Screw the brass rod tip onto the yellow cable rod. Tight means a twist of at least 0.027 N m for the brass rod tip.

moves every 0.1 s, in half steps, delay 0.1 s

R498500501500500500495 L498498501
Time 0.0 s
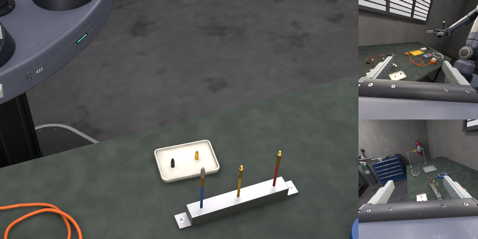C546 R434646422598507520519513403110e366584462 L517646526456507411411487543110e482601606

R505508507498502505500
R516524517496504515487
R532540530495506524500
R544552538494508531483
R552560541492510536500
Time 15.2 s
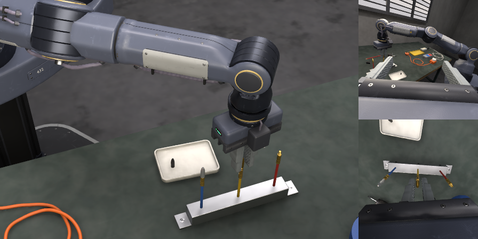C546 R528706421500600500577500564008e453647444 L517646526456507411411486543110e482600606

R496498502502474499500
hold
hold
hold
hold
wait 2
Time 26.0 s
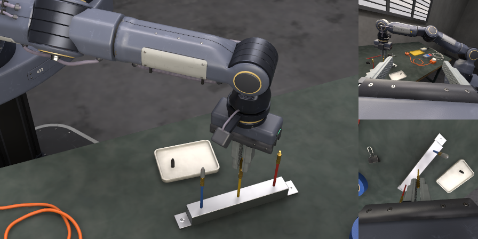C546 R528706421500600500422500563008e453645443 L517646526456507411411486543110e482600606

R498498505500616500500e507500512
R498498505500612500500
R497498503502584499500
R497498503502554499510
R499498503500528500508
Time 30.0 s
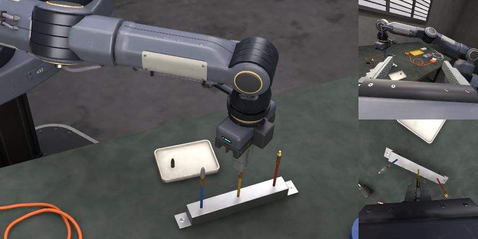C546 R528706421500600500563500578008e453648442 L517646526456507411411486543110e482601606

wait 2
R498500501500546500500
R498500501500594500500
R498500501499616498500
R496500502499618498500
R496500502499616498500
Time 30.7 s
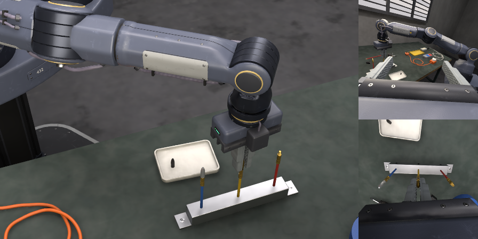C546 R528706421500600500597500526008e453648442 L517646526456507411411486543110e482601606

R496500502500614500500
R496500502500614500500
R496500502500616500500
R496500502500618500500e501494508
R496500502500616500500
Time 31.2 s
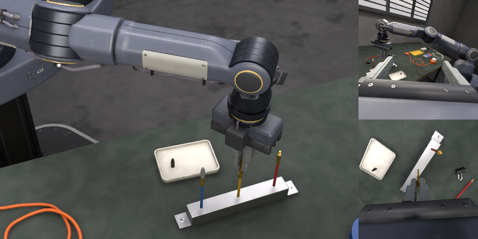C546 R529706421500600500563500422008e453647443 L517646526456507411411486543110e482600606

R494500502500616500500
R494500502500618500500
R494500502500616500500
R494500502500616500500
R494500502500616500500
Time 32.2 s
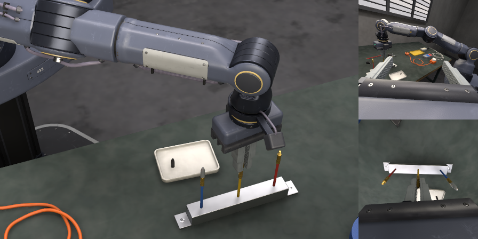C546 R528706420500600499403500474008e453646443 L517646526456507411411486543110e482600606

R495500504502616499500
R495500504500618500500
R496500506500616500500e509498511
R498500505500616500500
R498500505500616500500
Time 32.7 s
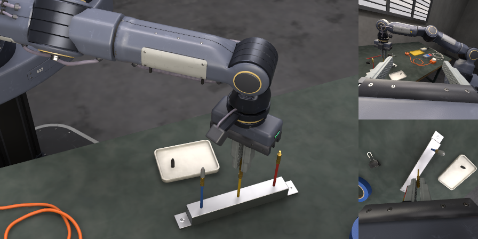C546 R528706421500600499437500577008e453645445 L517646526456507411411486543110e482601606

R497500503502612499500
R497500503502586499500
R497500503502556499510
R497498503500528500508
hold
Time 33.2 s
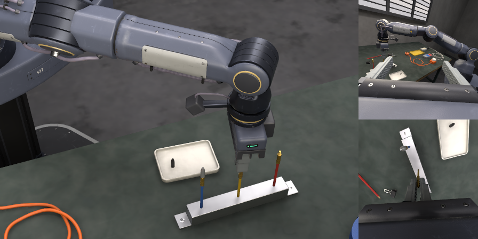C546 R528706421500600500498500600013e453645445 L517646526456507411411486543110e482601606

hold
R497498499502494499500
R497498499502456499500
R496500500500414500500
R496500500500394500500
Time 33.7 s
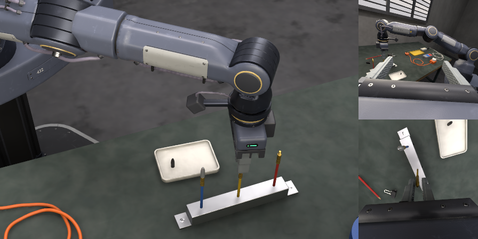C546 R528706421500600500478500598016e454646445 L517646526456507411411486543110e482601606

R496498500500390500500
R496498500499390498500
R496498500499388498500
R497498499500390500500
R498498501500390500500
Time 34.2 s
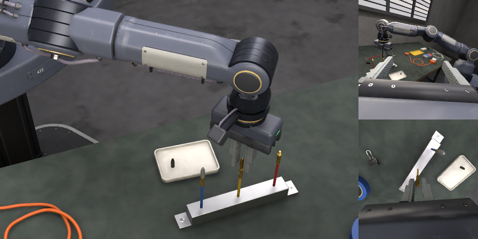C546 R528706421500600500403500525016e453646444 L517646526456507411411486543110e482601606

R497500503502390499500
R496498500500390500500
R496498500500390500500e504500505
R496498500500392500500
R498498501500390500500
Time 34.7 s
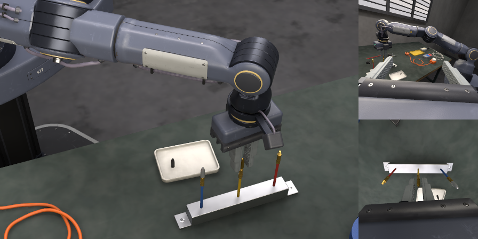C546 R528706421500600500426500433016e453646444 L517646526456507411411486543110e482600606

R498500501500388500500
R496500502502390499500
R495500498502388499500
R496498500502390499500
R496498500499392498500
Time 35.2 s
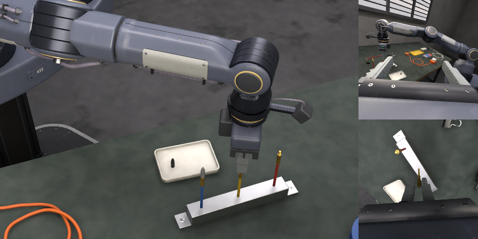C546 R528706421500600500507500400016e453647443 L517646526456507411411486543110e482600606

R496498502499390498500
R496498500500390500500
R496500500500390500500
R497500499500390500500
R497498499500390500500
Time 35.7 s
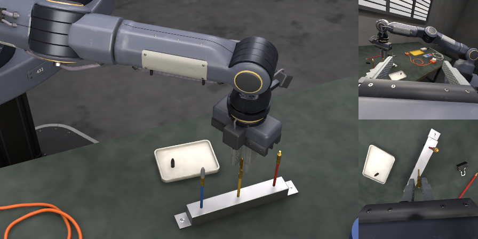C546 R528706421500600500588500452016e452647442 L517646526456507411411486543110e482600606

R496498502500390500500
R496498502500388500500
R496498500500388500485
R496498502500390500500e504500505
R496498500500396500500
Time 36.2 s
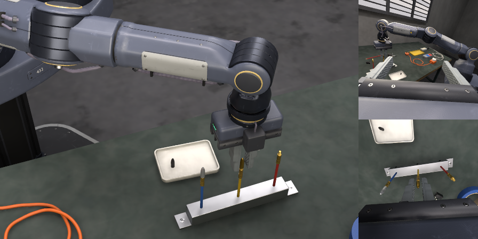C546 R528706421500600500582500557016e452648442 L517646526456507411411486543110e482600606

R496498502500436500500
R496500500500474500500
R498500501502494499500
hold
hold
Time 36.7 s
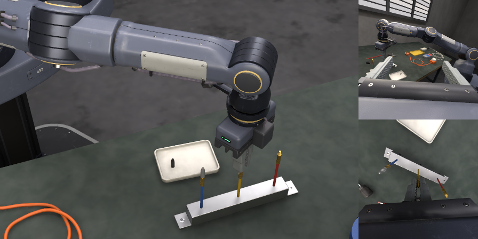C546 R528706421500600500562500578008e453648442 L517646526456507411411486543110e482600606

hold
R498500501500548500500
R498500501500594500500
R498500501500616500500
R498500501499616498500
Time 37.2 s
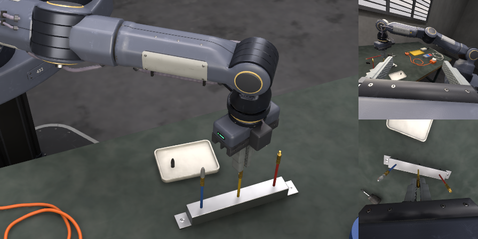C546 R528706421500600500593500537008e453648443 L517646526456507411411486543110e482600606

R498500501499618498500
R496500502500618500500
R496500502500614500500
R496500502500616500500
R496500502500618500500e501498508
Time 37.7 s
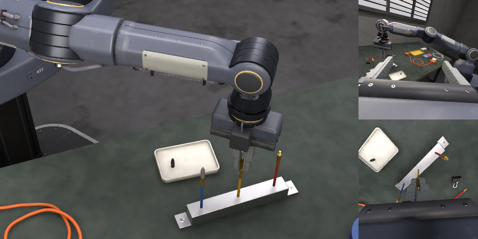C546 R529706421500600500584500446008e453648442 L517646526456507411411486543110e482600606

R496500502500618500500
R494500502500614500500
R494500502500616500500
R494500502500614500500
R494500502501618502500
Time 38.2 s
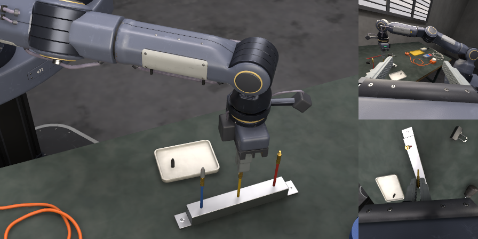C546 R529706421500600499484499401008e453646443 L517646526456507411411486543110e482600606

R494500502501614502500
R495500504500616500500
R495500504500614500500
R495500504502616499500e502496506
R495500504500618500500
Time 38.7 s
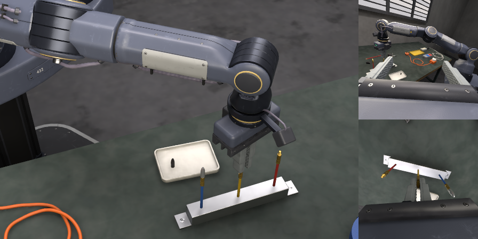C546 R528706420500600500411500455008e453646444 L517646526456507411411486543110e482600606

R495500504500616500500
R496500506500616500500
R496500506502616499500
R496500506502614499500
R498500505502616499500
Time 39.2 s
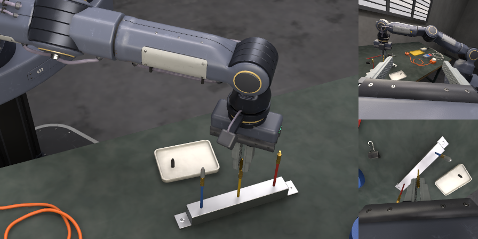C546 R528706420500600499423501563008e453645444 L517646526456507411411486543110e482600606

R498500505502614499500
R498500505502612499500
R498500505502584499500
R499500503500556500510
R499500503500528500508
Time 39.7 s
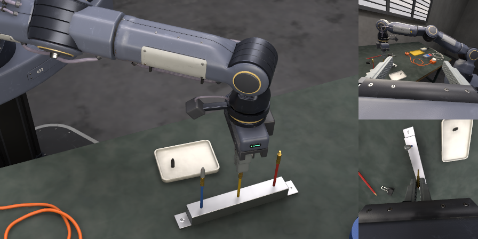C546 R528706421500600500491500600008e453645444 L517646526456507411411486543110e482600606

hold
hold
R496498500502492499500
R496498500502454499500
R496498500500414500500
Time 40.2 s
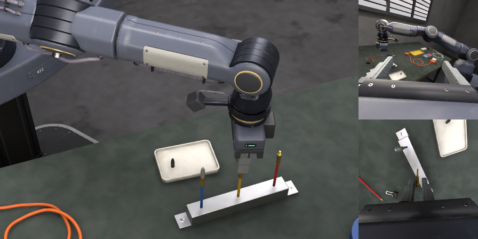C546 R528707421500600500494500600016e453646444 L517646526456507411411486543110e482600606

R496498500500394500500
R496498500500390500500
R496498500500388500500e502500504
R496500500500390500500
R498498501499388498500
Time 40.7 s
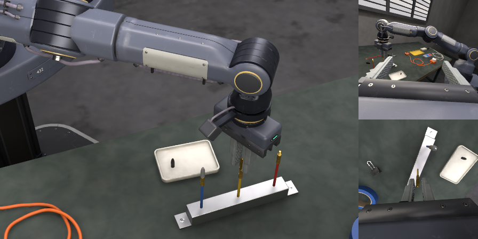C546 R528707421499600500415499553016e453646444 L517646526456507411411486543110e482600606

R497500499502390499500
R496498500502390499500
R496500502500390500500
R496498502499390498500
R496498502499388498500
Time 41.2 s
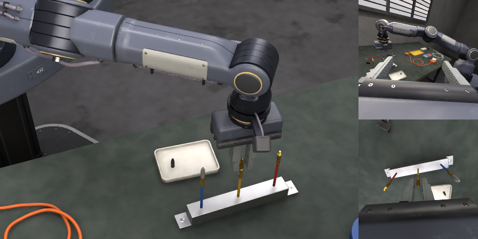C546 R528707421500600500409500458016e453646443 L517646526456507411411486543110e482600606

R497498499500388500500
R497498499500390500500
R496500502500392500500
R496498500500390500500
R496498500500390500500
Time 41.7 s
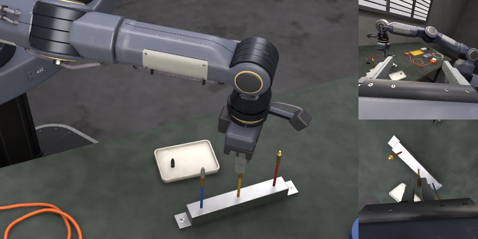C546 R528707421500600500487500401016e453647443 L517646526456507411411486543110e482600606

R496498500502388499500e502500504
R496498500502388499500
R497498499500388500500
R498500501500390500500
R496500502500388500500
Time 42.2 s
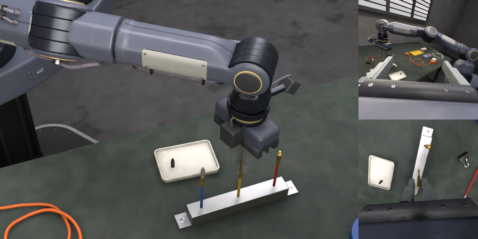C546 R528706421500600500577500436016e453647443 L517646526456507411411486543110e482600606

R496498500500390500500
R496496500502388499500
R496500500500390500500
R496500500500392500485
R496498500500390500500
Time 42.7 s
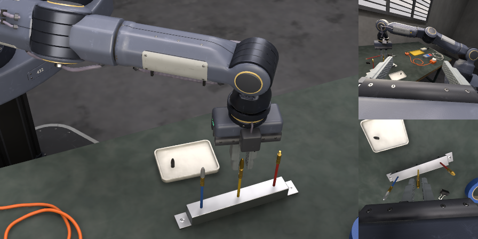C546 R528707421500600500596500529016e453648442 L517646526456507411411486543110e482601606

R496498502502396499500
R496498500500432500500
hold
hold
hold
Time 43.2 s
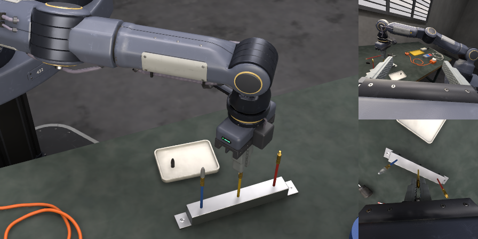C546 R528707421499600500563500578008e453649442 L517646526456507411411486543110e482601606

hold
hold
R498498501499546498500
R498498501499592498500
R498498501502616499500
R498498501500614500500
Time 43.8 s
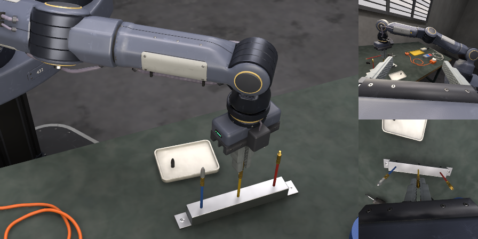C546 R528707421500600500597500526008e453648442 L517646526456507411411486543110e482601606

R498498501500618500500e501494508
R496498502499618498500
R496498502499618498500
R496498500500614500500
R496498500500614500500
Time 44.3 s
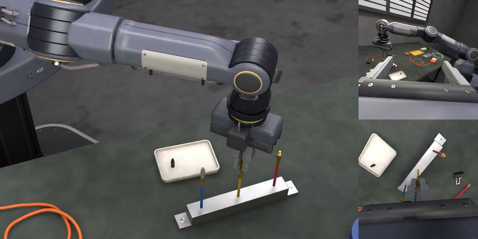C546 R529707421500600500578500438008e453647442 L517646526456507411411486543110e482600606

R494498502500618500500
R494498502500616500500
R494498502500614500500
R494498502500616500500
R494498502502616499500
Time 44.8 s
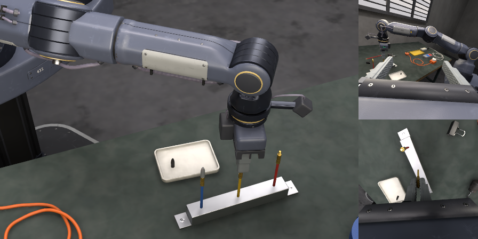C546 R529707421500600499484499401008e453646442 L517646526456507411411486543110e482600606

R494498502503616501500
R493498505501616502500
R493498505500616500500
R493498505500614500500
R495498504503614501500e506504515
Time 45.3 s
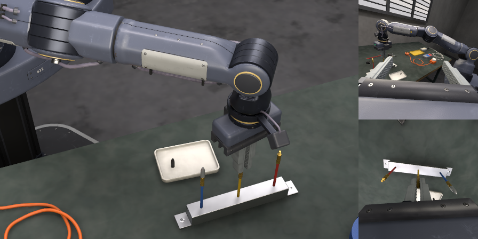C546 R528707420500600499407500464008e452646442 L517646526456507411411486543110e482600606

R495498504503618501500
R496498506500616500500
R496498506500614500500
R496498506502614499500
R498498505502616499500
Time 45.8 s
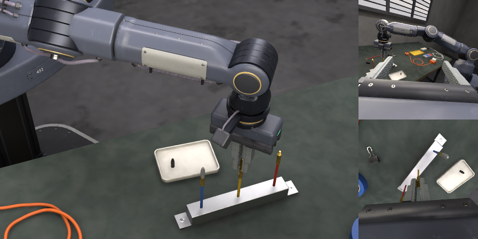C546 R528707420500600500422500563008e453645444 L517646526456507411411486543110e482600606

R498498505500616500500
R498498505500610500500
R498498505502586499500
R499498503502556499510
R499498503502528499508
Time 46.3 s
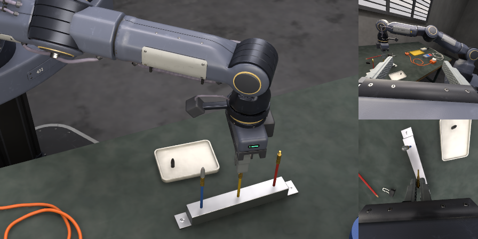C546 R528707421499600500498500600008e453645444 L517646526456507411411486543110e482600606

hold
hold
hold
R496500500500500500500
R496500500500494500500
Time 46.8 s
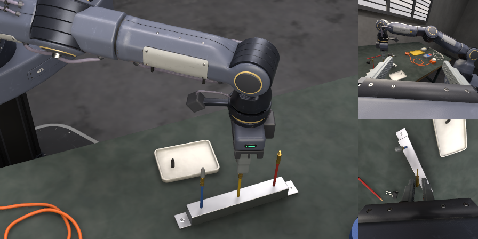C546 R529707421500600500499500600016e454646444 L517646526456507411411486543110e482600606

R496498500500456500500
R496498500500414500500
R496498500500394500500
R496500500500392500500
R496500502500390500500
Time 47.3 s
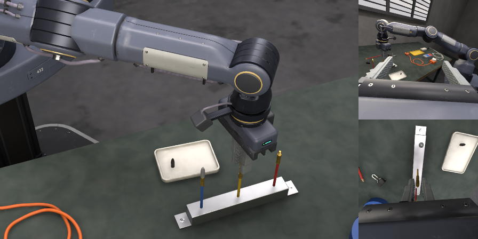C546 R528707421499600500435500576016e453646444 L517646526456507411411486543110e482600606

R496500500500388500500e499500503
R497498499502392499500
R498496501501392497500
R496498502499388498500
R496498500500390500500
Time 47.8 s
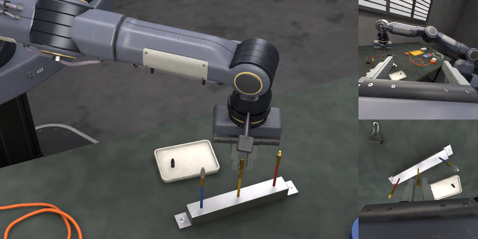C546 R528707421500600500401500486016e453646443 L517646526456507411411486543110e482600606

R497498499500390500500
R498500501500390500500
R496498500500390500500
R496498502502390499500
R496498500502390499500
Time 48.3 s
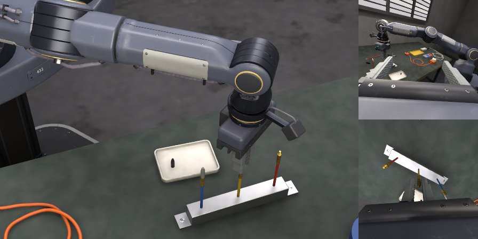C546 R528707421500600500467500405016e453647443 L517646526456507411411486543110e482600606

R496500500500388500500
R496500500499390498500
R497498499499390498500e500496500
R496498500500390500500
R496498502500390500500
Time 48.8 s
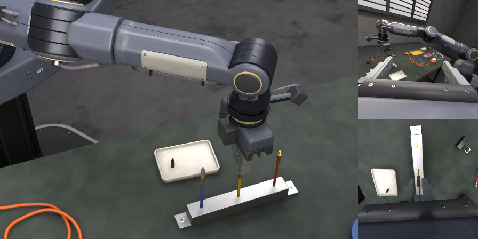C546 R528707421500600499554500416016e453647443 L517646526456507411411486543110e482600606

R496498502502390499500
R497498499500388500500
R496500500500388500500
R496500500500390500500
R496498500500390500500
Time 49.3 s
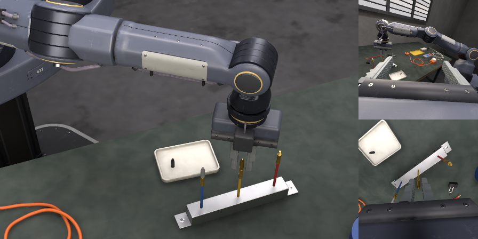C546 R528707421500600500600500510016e452648442 L517646526456507411411486543110e482600606

R496498502500390500485
R496498502500390500500
R496498500500398500500
R497498499500434500500
hold
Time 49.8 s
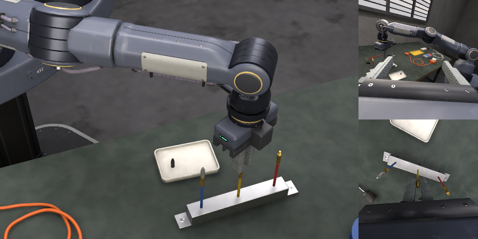C546 R528707421500600500563500578008e452648441 L517646526456507411411486543110e482600606

hold
hold
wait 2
R498498501500548500500
R498498501500594500500
R498500501499614498500e503494503
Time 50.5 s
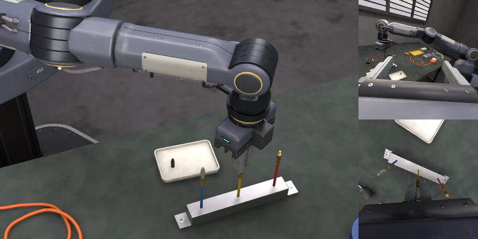C546 R528707421499600500578500563008e453649442 L517646526456507411411486543110e482600606

R498500501499616498500
R498500501499616498500
R498498501500616500500
R496500500500618500500
R496500500500618500500
